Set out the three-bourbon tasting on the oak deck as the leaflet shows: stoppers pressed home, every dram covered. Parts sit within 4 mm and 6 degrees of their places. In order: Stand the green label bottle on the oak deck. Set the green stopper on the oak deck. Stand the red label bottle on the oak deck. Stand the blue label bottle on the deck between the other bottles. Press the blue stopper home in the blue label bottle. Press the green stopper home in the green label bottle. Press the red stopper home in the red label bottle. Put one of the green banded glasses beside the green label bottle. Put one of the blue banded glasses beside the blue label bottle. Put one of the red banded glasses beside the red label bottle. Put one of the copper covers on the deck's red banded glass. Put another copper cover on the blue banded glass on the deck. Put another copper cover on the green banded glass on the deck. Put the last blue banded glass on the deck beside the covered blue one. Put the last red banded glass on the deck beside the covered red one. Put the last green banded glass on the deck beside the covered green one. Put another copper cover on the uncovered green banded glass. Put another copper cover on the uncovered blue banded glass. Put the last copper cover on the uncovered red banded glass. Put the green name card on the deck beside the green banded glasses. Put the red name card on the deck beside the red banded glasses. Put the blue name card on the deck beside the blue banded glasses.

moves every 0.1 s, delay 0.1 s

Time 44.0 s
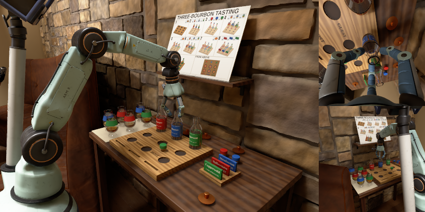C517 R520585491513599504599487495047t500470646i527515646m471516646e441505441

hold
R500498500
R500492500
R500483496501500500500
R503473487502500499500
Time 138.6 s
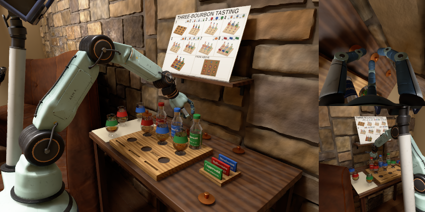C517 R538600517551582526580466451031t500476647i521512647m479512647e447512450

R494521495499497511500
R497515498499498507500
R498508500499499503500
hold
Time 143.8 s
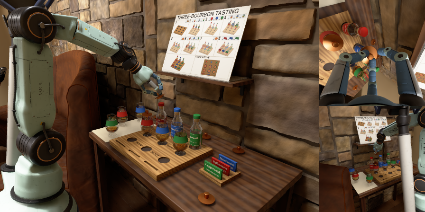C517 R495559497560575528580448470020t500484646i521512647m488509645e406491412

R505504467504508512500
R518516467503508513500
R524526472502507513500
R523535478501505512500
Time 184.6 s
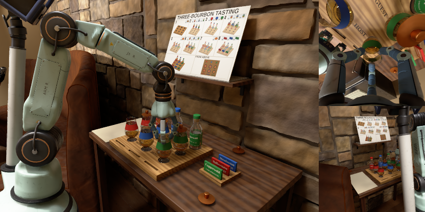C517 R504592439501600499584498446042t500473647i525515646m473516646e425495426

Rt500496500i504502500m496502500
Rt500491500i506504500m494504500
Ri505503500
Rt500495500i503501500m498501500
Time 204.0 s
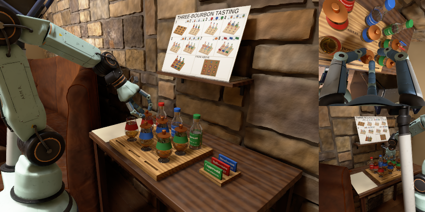C517 R484572472558581513550477417031t500476646i520512646m479512647e396492402

R504495553499497502500
R505499555499496501500
R505503553499496501500
R504505553499495501500
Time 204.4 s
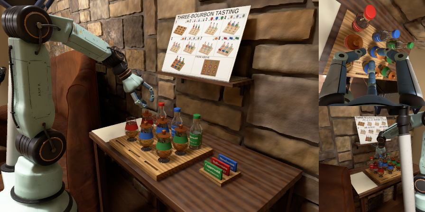C517 R486571495555583513555476420031t500476646i520512646m479512647e411492416

R504507553499495502500
R504509552499495502500
R505511552499495501500
R505512553499494502500
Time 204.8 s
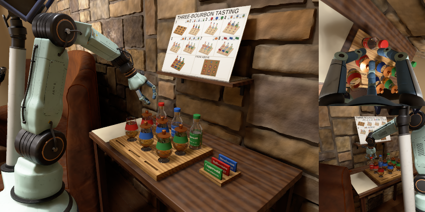C517 R488575519552584514561476425031t500476646i520512646m479512647e421496435

R504514552499494502500
R504516551499495501500
R504518550499495501500
R504520549499495502500
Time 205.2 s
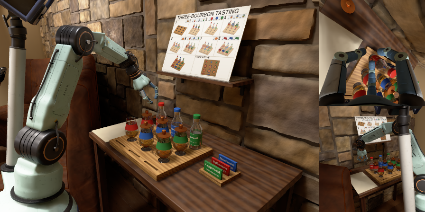C517 R489582542548586516567475430031t500476646i520512646m479512647e428505455

R504522549500495502500
R504524548500495501500
R504527546500495501500
R505531544500496501500
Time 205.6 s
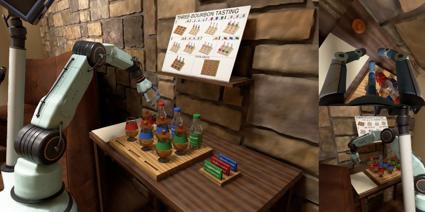C517 R491593563544588517573476435031t500476646i520512646m479512647e433520473

R506533538500496501500
R507533534
R507525521501498500500
R505518510
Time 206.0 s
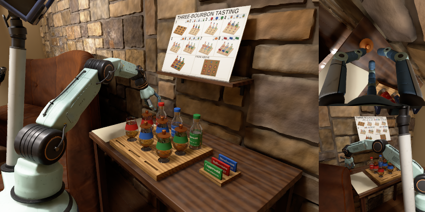C517 R493606577542589518575477438031t500476646i520512646m479512647e436537486

R504508503
R502503501
hold
hold
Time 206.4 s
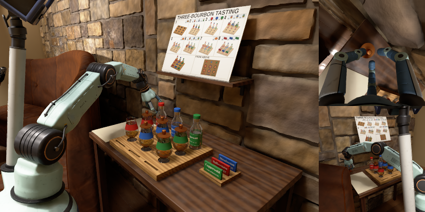C517 R494608578542589519576477439031t500476646i520512646m479512647e437539487

R503503500
R505507500
R506511501
R505512502
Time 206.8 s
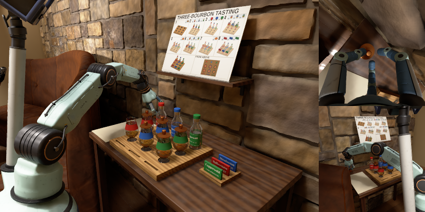C517 R496611578542589519576477439031t500476646i520512646m479512647e438541487

R504511502
R503507501
R502503500
hold
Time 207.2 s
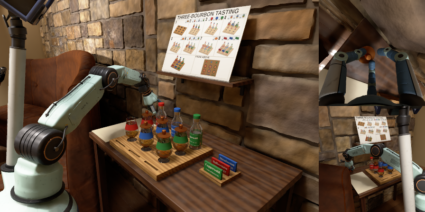C517 R497614579542589519576477439031t500476646i520512646m479512647e439543488

R500500500
hold
Rt500508500m507496500
hold
Rt500507500
hold
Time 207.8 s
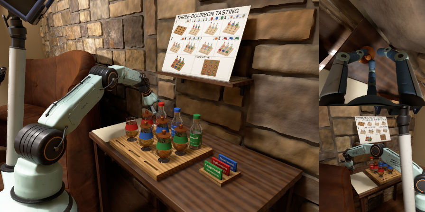C517 R497614579542589519576477439023t500483646i520512646m484509647e439543488

Rt500502500m503498499
Rt500503500m504497499
Rt500504500m505496499
Rm506495498
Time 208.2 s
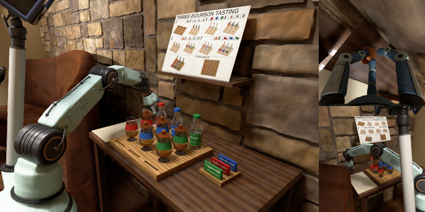C517 R497614579542589519576477439021t500484647i520512646m486509647e439543488

Rt500504498m506494497
Rm505493496
hold
hold
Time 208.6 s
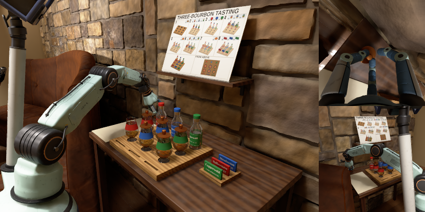C517 R497614579542589519576477439020t500484647i520512646m487508647e439543488

hold
R499493499
R498484496
R493474487
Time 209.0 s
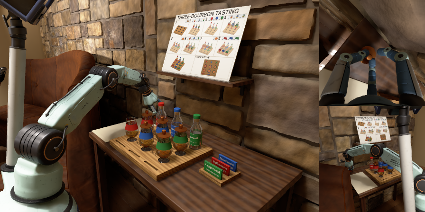C517 R497612579542589519576477439020t500484647i520512646m487508647e438541487

R488469476
R483467466
R481469461
R481473458
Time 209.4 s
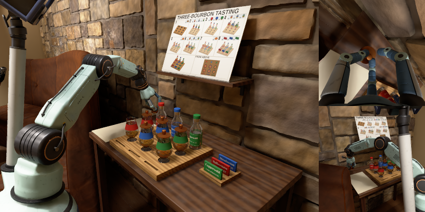C517 R491599567543588520576477439020t500484647i520512646m487508647e433521474

R481476457499500501500
R481478455
R481480454
R481481452
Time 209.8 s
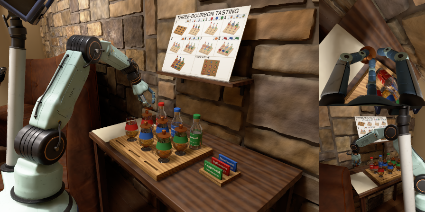C517 R483589548542588520576477439020t500484647i520512646m487508647e427505455

R482483452
R484485451
R485486450
R486487450
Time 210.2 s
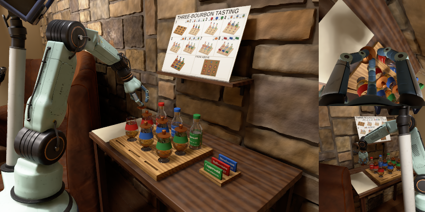C517 R475582526542588520576478439020t500484647i520512646m487508647e420496435

R487489449
R489490448
R491492448
R495496450
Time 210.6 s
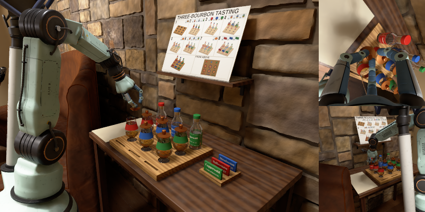C517 R469577504542588520576477439020t500484647i520512646m487508647e411492413

R498500456
R500505469
R501508483
R501506494
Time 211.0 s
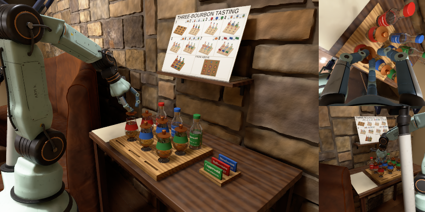C517 R468578487542589520576478439020t500484647i520512646m487508647e404492403

hold
R500500500499500500500
hold
hold
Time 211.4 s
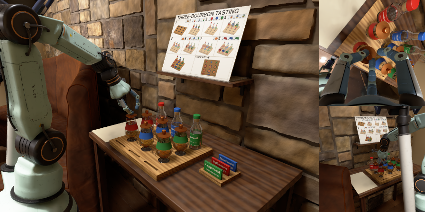C517 R468579486542589519576477439020t500484647i520512646m487508647e404492404

R500502500502500502500
R500503500504500503500
R500503499
R499505499
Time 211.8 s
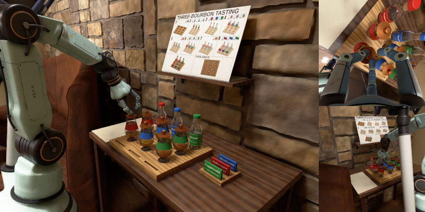C517 R468580486540589522576481438020t500484647i520512646m487508647e403492404

R500506500
R500506501
R500505500
R500504500
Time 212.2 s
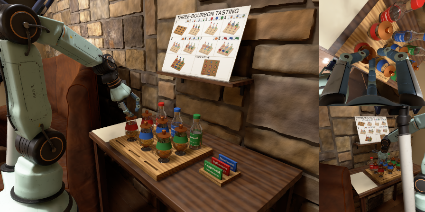C517 R468583487540589522577481438020t500484647i520512646m487508647e403492405

hold
hold
Rt500500499m499499500
Rt500500499
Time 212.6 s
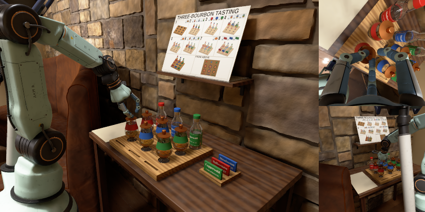C517 R468583486540589522577481438020t500484647i520512646m487508647e404492405

Rt500500501m501500500
Rt500498500i502501500m499501500
Rt500496500i504502500m497502500
Rt500491499i506503500m491504499
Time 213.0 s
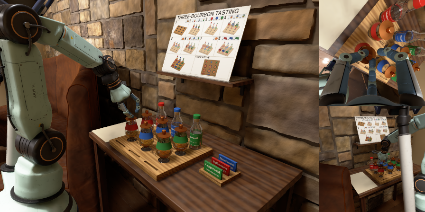C517 R468583486540589522577481438023t500482647i521512646m486510647e404492405

Ri502501500
Rt500495500i498499500m494502500
Rt500499500
hold
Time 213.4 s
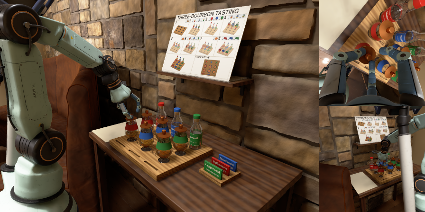C517 R468583486540589522577481438035t500474647i523513646m479513646e404492405

hold
hold
hold
R499496499
R498489498
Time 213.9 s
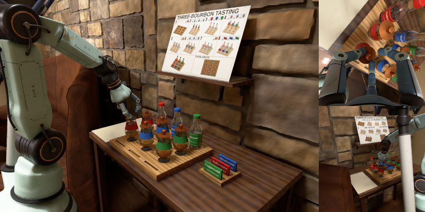C517 R468583486540589522577481438034t500474647i521512646m478513647e403492404

R505481495498499500500
R516475490494496500500
R527476485490494500500
R535479480487492500500
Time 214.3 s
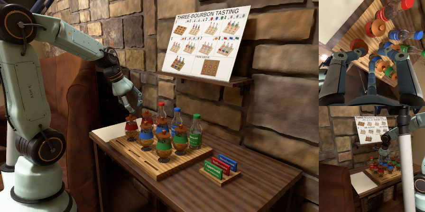C517 R474573482539591516580476445034t500474647i521512646m478513647e401492405

R539485477486490501500
R541490475486489501500
R540496474486489501500
R540499473486488502500
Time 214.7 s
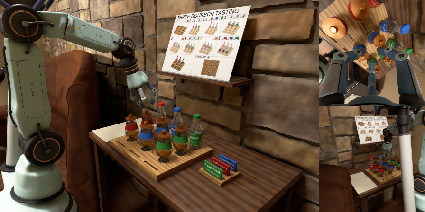C517 R491568471535594504588469464034t500474647i521512646m478513647e404491415

R539502473488487502500
R539506472489486503500
R538508471490485503500
R538511471492484504500
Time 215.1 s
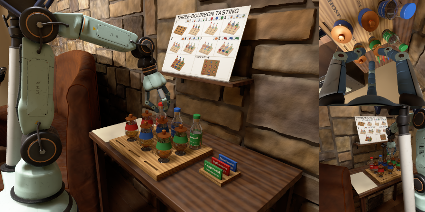C517 R508570458530595495595470489034t500475647i521512646m478513647e413493423

R536513470494484504500
R535515470495484505500
R535517470496484505500
R535519470498483505500
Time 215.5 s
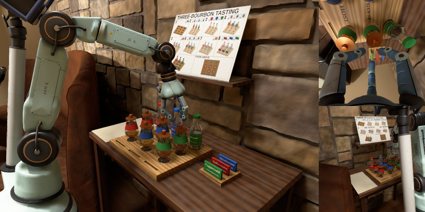C517 R524576445523597495596478515034t500475647i521512646m478513647e427496427

R533521470499483505500
R532523469500483505500
R530525470501484505500
R530528469501484505500
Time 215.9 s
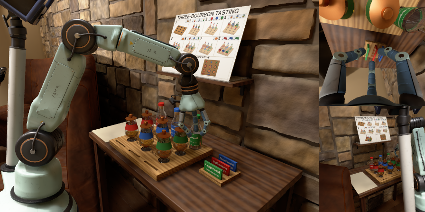C517 R537586432515599500591486539034t500475647i521512646m478513647e444503426

R529531470501485505500
R526532473501487504500
R518527481501490502500
R510521488501494501500
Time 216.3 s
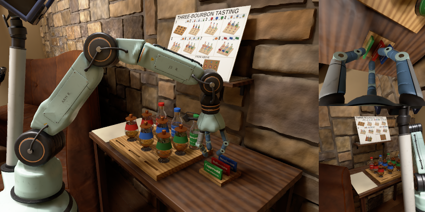C517 R548600420508600504582491556034t500475647i521512646m478513647e460512421

R504511495501497500500
R501504499500499500500
hold
hold
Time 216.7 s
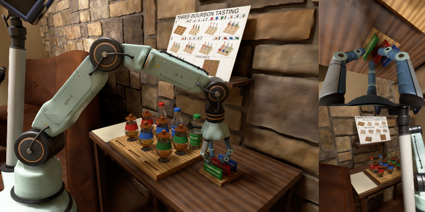C517 R549603419507600505581491558034t500475647i521512646m478513647e462514421

Rt500501500m501499500
R500505500t500505500i497498500m504498500
R500510500500499499500
R500514500t500505500i496498500m505498500
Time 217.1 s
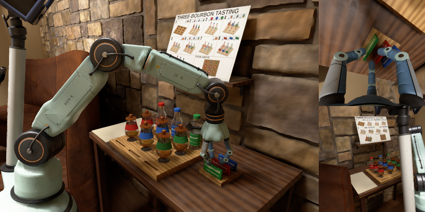C517 R549605419508600505580491559029t500478647i520511646m480511647e463514421

R500516500t500505500i496498500m505497500
R500514500t500505500
R500509500t500505500i496498500m505497500
R500504500t500505500i496498500m505497500
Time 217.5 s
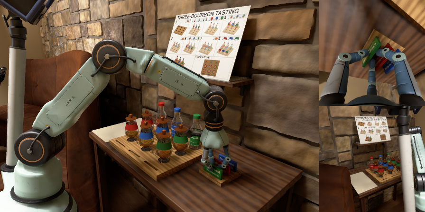C517 R549611419508600505580490559018t500484647i516509646m485509647e464516421

Rt500505500i496498500m505497500
Rt500501500i496498500m503498500
Ri496497500m500499499
Ri496497500
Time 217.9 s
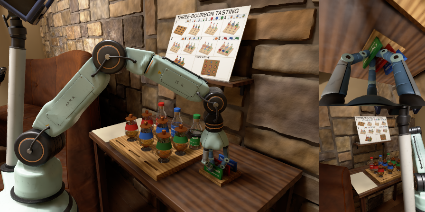C517 R549611419508600505580490559012t500485647i512508647m488507647e464516421

Rt500500499i496497500m499500499
Ri495497500
Ri495496499
Ri494496499
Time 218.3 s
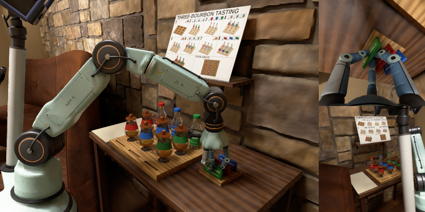C517 R549611419508600505580490559011t500484647i508506648m488507646e464516421

Rt500505498i496496497m504497498
Rt500509496i493494494m509495495
Rt500512494i490492491m512493493
Rt500510495i490492492m509494495
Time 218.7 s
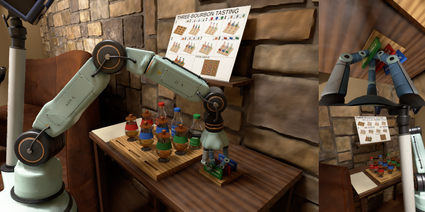C517 R549611419508600505580490559004t500486646i505505645m492505644e464516421

Rm507495496
hold
R500499500t500510496
R500493500
R497486500
R485481498
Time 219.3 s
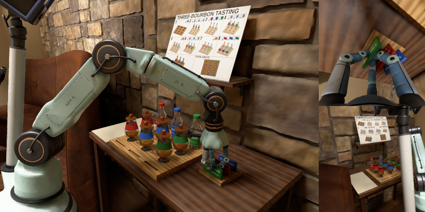C517 R549609419508600505580491559004t500486646i505505645m492505644e463515421

R472479495500499500500
R460480493500498500500
R453484492500498501500t500510495i492492494m507495496
R448488492500498501500
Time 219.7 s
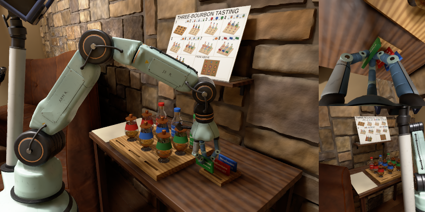C517 R535601417509599505579490560004t500486647i505505645m493505644e448504421

R447491493
R448495496i491492494
R448498499
R448502506500499501500
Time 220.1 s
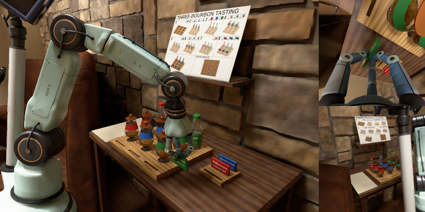C517 R512597414509599505578490561004t500486647i505505645m493505644e428496423

R451507514
R463511524
R476514531
R488514526500499502500
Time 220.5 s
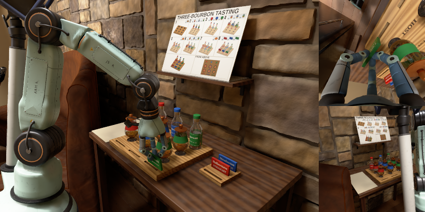C517 R494601422509599505578490562004t500486647i504505645m493505644e414493424

R496511516
R500506508
hold
hold
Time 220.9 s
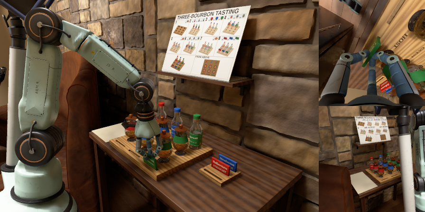C517 R492605429507600505577491563004t500486647i504505645m493505644e416493424

hold
R501500501500500499500
R501500501500501497500
R500501501500501497500
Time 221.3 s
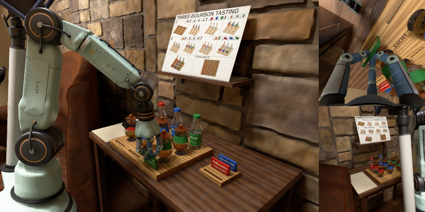C517 R492605429509599505578490562004t500486647i504505645m493505644e415493424

R500502501
R500503500
R498502498
R499502499499500501500
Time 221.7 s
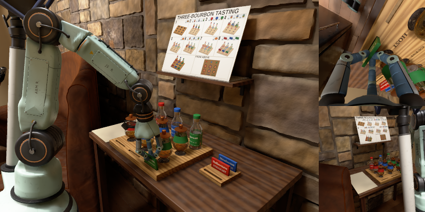C517 R492606429510599505578489562004t500486647i504505645m493505644e415493424

R501503501497500503500
R503504502495500505500
R504504502495500505500
R503503502497500504500
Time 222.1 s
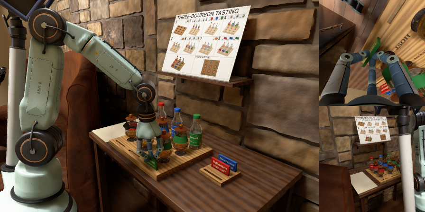C517 R493607429504600499578497562004t500486646i504505645m493505644e420494425

hold
hold
hold
Rt500505498i495496497m504497498
Rt500499500i499500500m501500500
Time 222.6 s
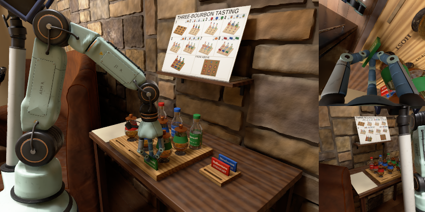C517 R493607429503600499578499562004t500486647i504505645m493505644e421494425

Rt500498500i502501500m498501500
Rt500496500i504502500m496502500
Rt500490500i513506500m490505501
Rt500488499i515507500m489505501
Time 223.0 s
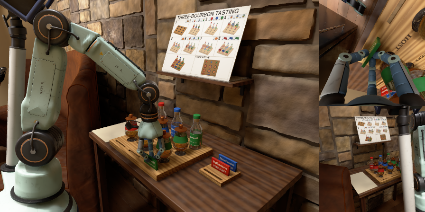C517 R493608429503600499578499562013t500481647i509507645m489508645e421494425

Rt500494500i513505501m491505502
Rm494503501
hold
hold
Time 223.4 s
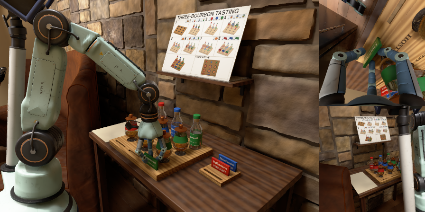C517 R493608429503600499578499562033t500474647i521512646m479512646e421494425

R500496500
R499489500
R500479495501498503500
R501468485502496508500
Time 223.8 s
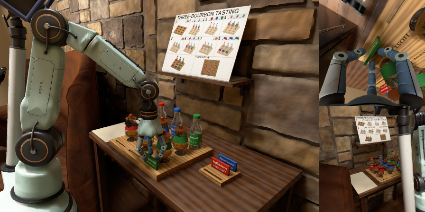C517 R493602429501600499577500563034t500475647i521512646m479513646e419494425

R509464479504495511500
R522468478505494511500
R536477482504495510500
R547487489503498508500
